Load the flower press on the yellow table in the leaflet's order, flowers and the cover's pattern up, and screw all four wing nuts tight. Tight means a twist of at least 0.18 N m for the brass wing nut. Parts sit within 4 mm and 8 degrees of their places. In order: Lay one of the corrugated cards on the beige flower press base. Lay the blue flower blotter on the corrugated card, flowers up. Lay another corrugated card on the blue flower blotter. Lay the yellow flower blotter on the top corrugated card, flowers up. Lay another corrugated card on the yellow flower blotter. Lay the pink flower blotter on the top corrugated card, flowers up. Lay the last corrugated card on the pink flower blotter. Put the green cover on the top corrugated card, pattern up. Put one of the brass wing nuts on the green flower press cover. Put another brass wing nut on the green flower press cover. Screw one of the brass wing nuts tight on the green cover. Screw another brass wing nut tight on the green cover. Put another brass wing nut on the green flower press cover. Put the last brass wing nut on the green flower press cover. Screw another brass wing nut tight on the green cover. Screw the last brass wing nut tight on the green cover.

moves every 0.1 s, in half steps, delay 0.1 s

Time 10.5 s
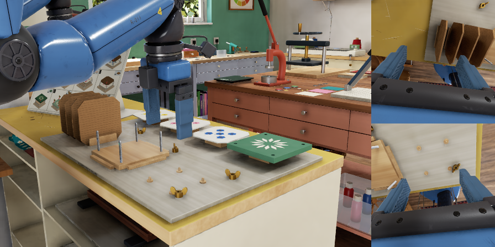C515 R492550423501600509559507420094e449510352 L419531522509599504562498422094e380499452

hold
B500504496
B499513485
L498500501 B497524472
B496534461
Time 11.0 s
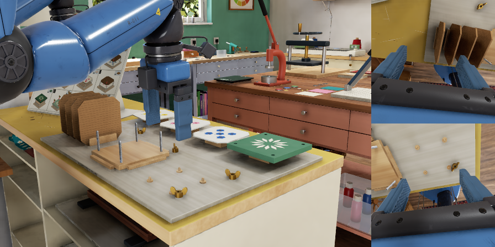C515 R491550421501600509557507418094e447510352 L421531523509600504560498420094e380499454

B497541453
B497545449
B497543451
B497538456
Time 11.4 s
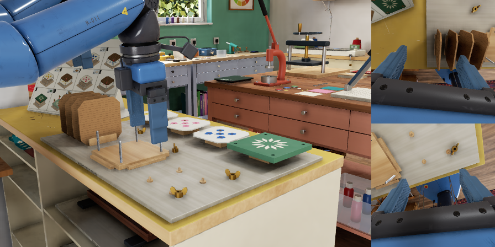C515 R481550417503600509544506411094e430510354 L427531528510599503548498412094e377499464

B498528466
B498517479
hold
hold
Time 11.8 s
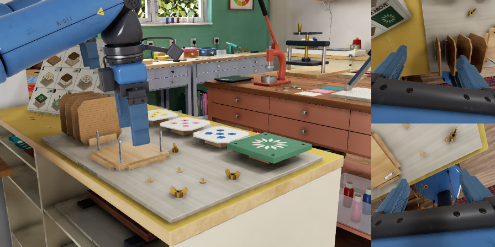C515 R476550415504600508536506407094e417510357 L432531530510599501540497408094e376499472

hold
hold
hold
hold
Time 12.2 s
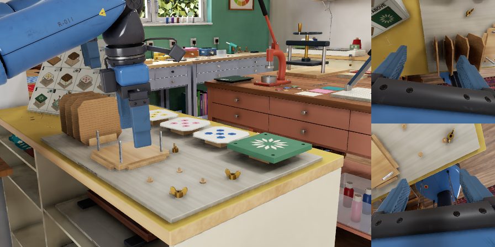C515 R477550414504600509536507407094e417510357 L433531529510599502540498408094e377499472

hold
hold
hold
R509498513507508501486 L501498497505546502500
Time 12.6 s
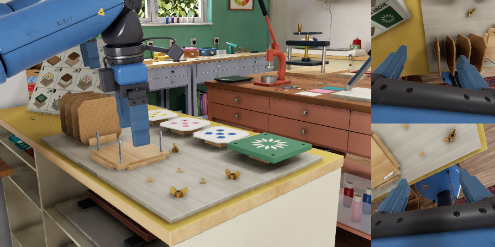C515 R477550415504600508536506407094e417510357 L432531530510599502540498408094e376499472

R517494532514516502500 L500500500510592502500
R524492546521520501500 L500500500510608502500
R529492555525524500500 L498500501510608502500
R530490559528528501500 L499500503510608502500
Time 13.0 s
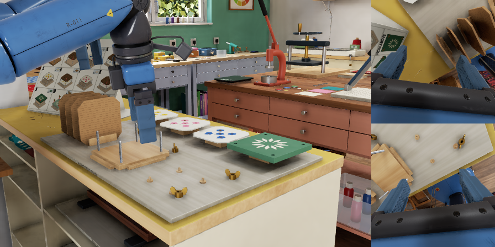C515 R481549422505598520525518405090e419509359 L432531529510599502476504403094e376499472

R532488558528528501500 L500500500511608503500
R531490556528528501500 L501498497513608502500
R532490558528528501500 L501498497512608501500
R532488558527526500500 L500500500510608502500
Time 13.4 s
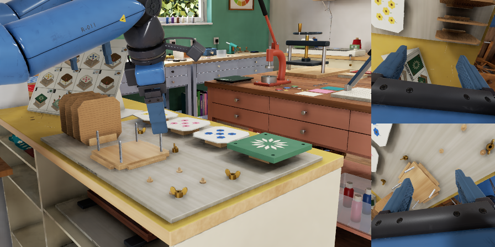C515 R489547437511591540501540408080e423509362 L432531529510599502408510463094e376499472

R531488556527526500500 L499500498510600502479
R531488556528528501500 L497500486513568500500
R532486558528528501500 L495502469516534496460
R533488555528528501500 L493502452520522492460
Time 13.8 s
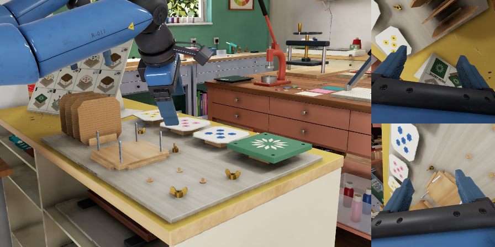C515 R496545448519583553485556418080e425509364 L432531527512599505402511514093e375500470

R532488553527528500500 L492504441525524492460
R532486553527526500500 L492504437527524491460
R533486555528526501500 L492504437526524489469
R533486555526528502500 L493506438524526490500
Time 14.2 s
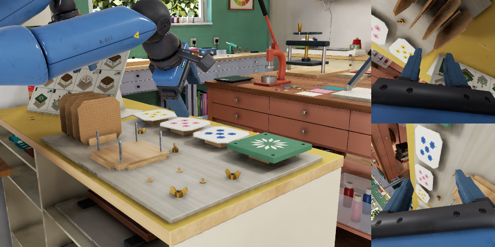C515 R503542460530571564469571436080e428508367 L430532514521596521407513534035e365507455

R532488553525528500500 L493506438525526492500
R528490544522524500500 L493504438527526491500
R522492534518518500500 L492502437526526489500
R511494517 L491500435526526489500
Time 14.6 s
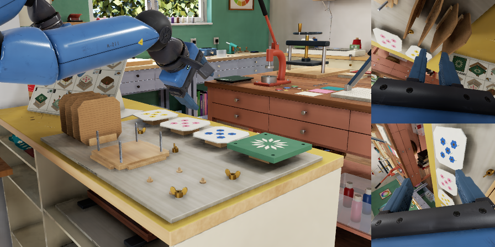C515 R511540472543558569457580459080e431507372 L428533499535587535418510557026e345509438

L493502434526526489500
L493502434526526489500
R499500498500500500500 L494502437524524490500
R500500500 L496502448520520492500
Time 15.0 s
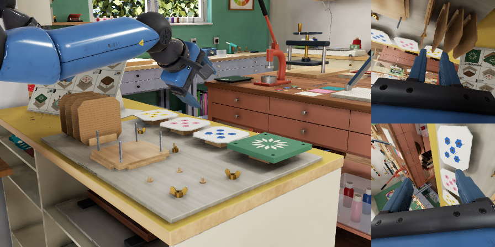C515 R511539472544558569457581460080e431507373 L427533486547577542430504571026e330507432

L497502459516516492500
L499500476509510495500
hold
hold
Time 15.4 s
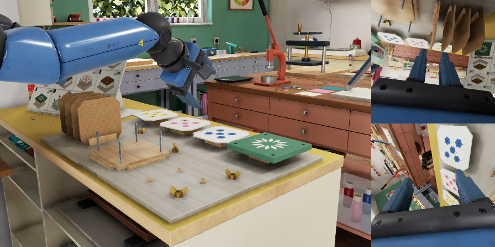C515 R511539472544558569457581460080e431507373 L426533479555571545437500578026e318504432

hold
R500504500 L500506500
R500516500e500518500 L498518501e499516498
R500532500e499536498 L498532501e499534498
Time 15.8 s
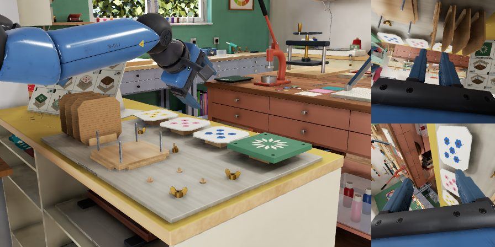C515 R511540472544558569457581460080e431507373 L426534479555571544437500578026e318504432

R500546500e499544498 L500544500e499542498
R500552500e499542498 L502552499e497540499
R500546500e499540498 L500546500e497540499
R500538500e500540500 L500538500e499540498
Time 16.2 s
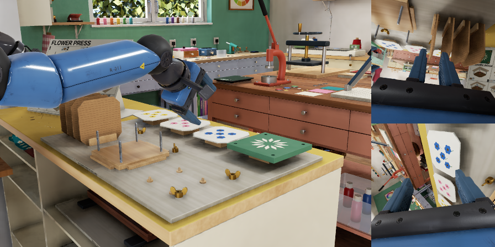C515 R511551472544558569457581460080e431515373 L426545479555571544437500578026e317512432

R500534500e500540500 L500534500e500540500
R500522500e500538500 L500524500e502538499
hold
R500500500
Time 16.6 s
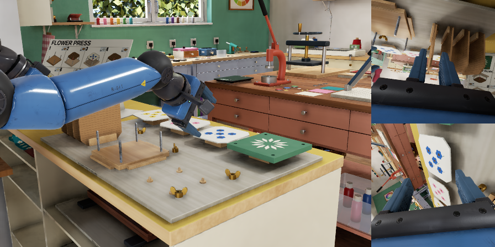C515 R511557472544558569457581460080e431524373 L426551479555571544437500578026e318521432

hold
hold
hold
L504506503
L509514509
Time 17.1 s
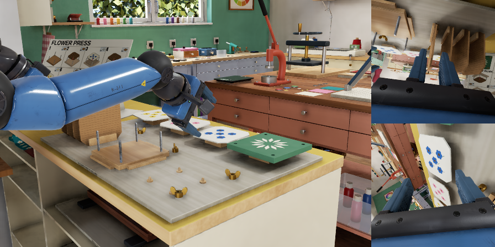C515 R511557472544558569457581460080e431524373 L426551479555571544437500578026e318521432

L517522516
L524530519
L524532519
L524530519
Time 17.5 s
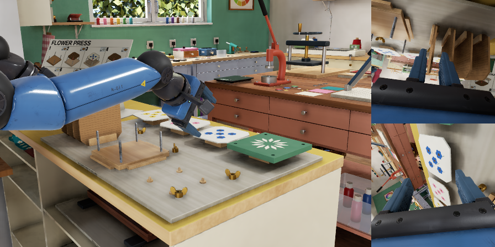C515 R511557472544558569457581460080e431524373 L430556482555571544437500578026e322522432

L517522516
L512514510
hold
hold
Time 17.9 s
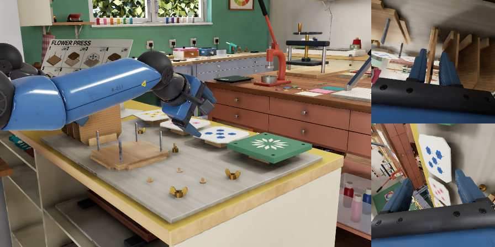C515 R511557472544558569457581460080e431524373 L434561485555571544437500578026e326524432

L500500500500500500474
L500500500
hold
hold
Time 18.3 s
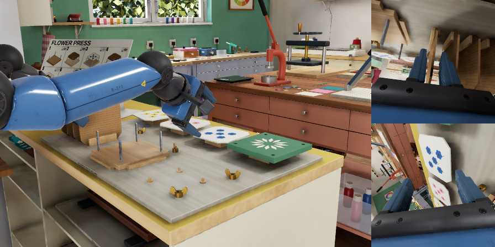C515 R511557472544558569457581460080e431524373 L434561485555571544437500578026e327524432

hold
hold
L500496500
L500484500
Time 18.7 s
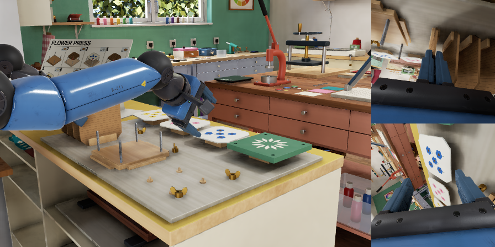C515 R511557472544558569457581460080e431524373 L434561485555571544437500578007e327524432

L500466500
L500442500
L500422500499500498500
L503418496495500496500
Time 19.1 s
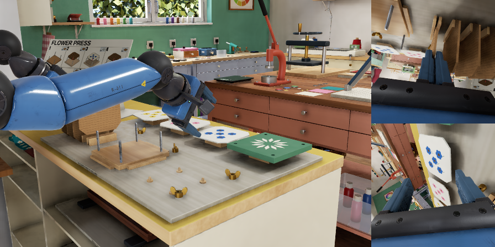C515 R511557472544558569457581460080e431524373 L434551485555571544437500578007e327524433

L507426492490498494500
L511448487481496490500
L517470480473496483500
L518484479469496480500
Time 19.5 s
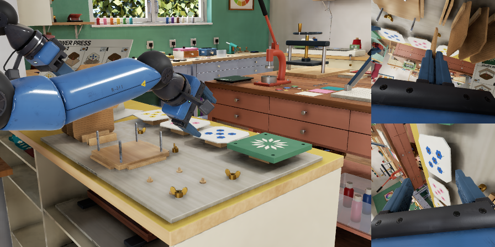C515 R511557472544558569457581460080e431524373 L436537483559571537436513576007e332525434

L518488479469494480500
L518490477470494482500
L518490477470496482500
L519492476469496480500
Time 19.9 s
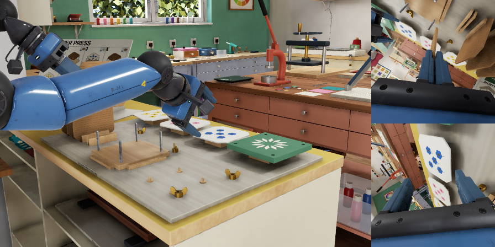C515 R511557472544558569457581460080e431524373 L440535477569569522438542566007e333525433

L518494479469496480500
L518498477469496480500
L518500477470496482500
L518502477470496482500
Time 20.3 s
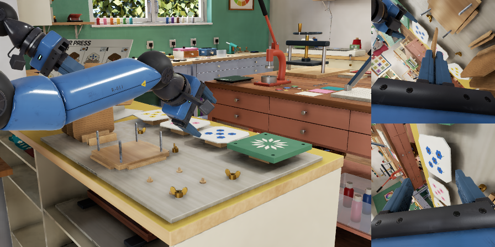C515 R511557472544558569457581460080e431524373 L444534473578562510443563553007e333525432

L519506476469496480500
L518514475469494480500
L518520475470494482500
L520528474470496482500
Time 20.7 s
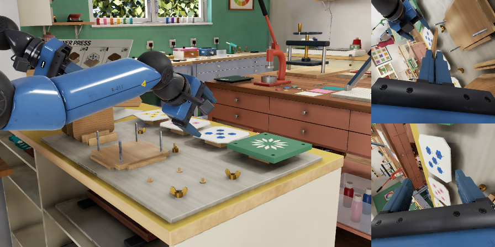C515 R511557472544558569457581460080e431524373 L448536468586552500451581533007e331525430

L520536474469496480500
L517536476469496480500
L516530478468496483500
L515522481469496484500
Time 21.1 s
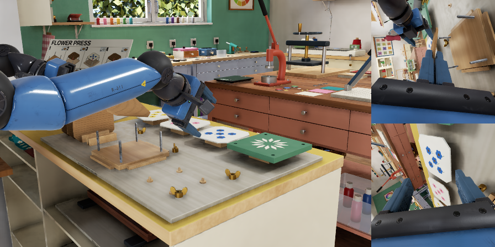C515 R511557472544558569457581460080e431524373 L452544462592538492463592511007e328524429

L511516483469496484500
L509514486468496483500
L508514489471496483500
L504516495482496491500
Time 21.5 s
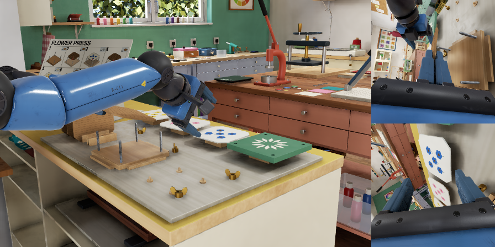C515 R511557472544558569457581460080e431524373 L455548459596524488475596487007e328524429

L502516499
hold
L499502498
hold
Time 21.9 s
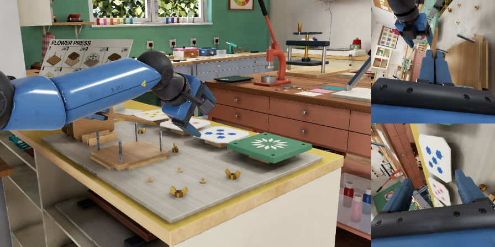C515 R511557472544558569457581460080e431524373 L455550458597521488477596482007e328524430

hold
R503506505 L500508500
R508516511 L501520502499502498500
R516524521 L502534504
R519532528 L502544504
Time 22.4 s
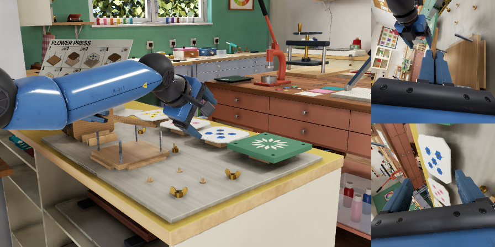C515 R512558474544558569457581460080e432524374 L455552458597520487478596482007e329524430

R517528529502500499500 L503548501
R516524526 L503546501
R512518519 L501538502
R509510513 L498526501
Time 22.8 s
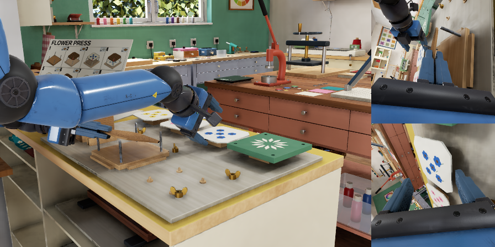C515 R516565480544557569457581461080e437521380 L456562459597520487478596481007e332525432

L500512500
hold
hold
hold
